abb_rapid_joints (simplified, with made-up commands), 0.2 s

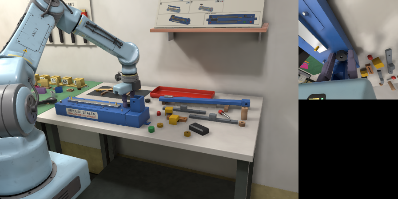R joints -31 58 -52 99 40 62 42, 596 -13 67, 1 1 -100, 97 -25 0, 32. Torso joints 529. Base. Camera -286 -529 454, 84 41 -35, 42 -90 -5
MoveAbsJ [-30.6,57.7,-51.7,99.1,40.3,62.5,41.8], v10, fine, tool0;
g_MoveTo 32.5;
Set_torso [528.6];
Set_base [0.0,0.0,0.0];

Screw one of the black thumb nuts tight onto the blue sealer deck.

MoveAbsJ [-27.4,54.0,-44.0,99.0,34.2,56.7,20.8], v200, fine, tool0;
g_MoveTo 31.9;
Set_base [0.0,-0.2,0.0];
